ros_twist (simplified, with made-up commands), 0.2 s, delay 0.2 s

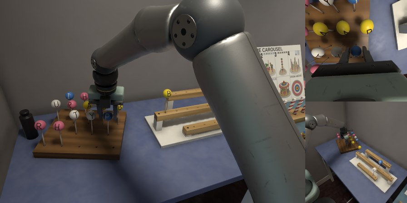R 632 177 115, 14 -1 -99, -32 -95 -3, 39. Base. Camera 45 266 543, 78 -35 -52, -37 -93 6

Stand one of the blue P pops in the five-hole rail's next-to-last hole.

twist: {linear: {x: 0.000, y: -0.001, z: 0.002}, angular: {x: 0.00, y: 0.01, z: 0.00}}
gripper: {position: 0.033}
cmd_vel: {linear: {x: 0.000, y: 0.000}, angular: {z: 0.00}}
